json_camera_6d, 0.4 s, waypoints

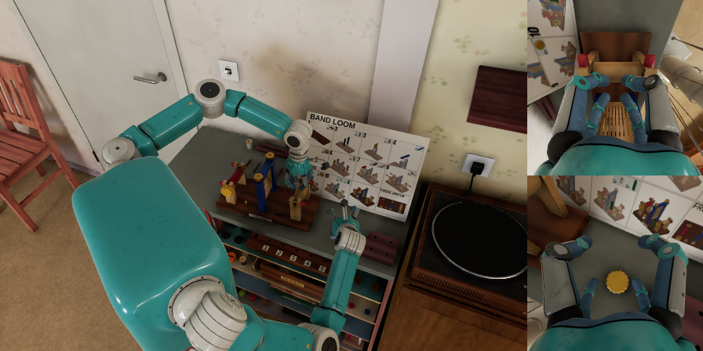R 265 147 1296, 11 -20 97, 78 63 4, 82, tips 0 -48 123, 48 0 123, 0 48 123, -48 0 123. L 119 26 1313, 7 69 72, 40 64 -66, 27, tips 0 20 123, 20 0 123, 0 -20 123, -20 0 123. Base. Camera 1125, -8 -69 -72
{"right": {"position": [0.265, 0.147, 1.296], "rotation": [0.619, -0.753, -0.222, 0.777, 0.628, 0.038], "gripper": 0.082, "thumb": [0.000, -0.048, 0.123], "index": [0.048, 0.000, 0.123], "middle": [0.000, 0.048, 0.123], "ring": [-0.048, 0.000, 0.123]}, "left": {"position": [0.119, 0.026, 1.313], "rotation": [0.914, -0.335, 0.230, 0.400, 0.639, -0.657], "gripper": 0.027, "thumb": [0.000, 0.020, 0.123], "index": [0.020, 0.000, 0.123], "middle": [0.000, -0.020, 0.123], "ring": [-0.020, 0.000, 0.123]}, "base": [0.000, 0.000, 0.000]}

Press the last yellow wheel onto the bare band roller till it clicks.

{"right": {"position": [0.270, 0.145, 1.298], "rotation": [0.681, -0.698, -0.224, 0.724, 0.687, 0.059], "gripper": 0.082, "thumb": [0.000, -0.047, 0.123], "index": [0.047, 0.000, 0.123], "middle": [0.000, 0.048, 0.123], "ring": [-0.048, 0.000, 0.123]}, "left": {"position": [0.118, 0.026, 1.312], "rotation": [0.914, -0.334, 0.230, 0.399, 0.639, -0.657], "gripper": 0.027, "thumb": [0.000, 0.020, 0.124], "index": [0.020, 0.000, 0.123], "middle": [0.000, -0.020, 0.123], "ring": [-0.020, 0.000, 0.123]}, "base": [-0.001, 0.000, 0.000]}
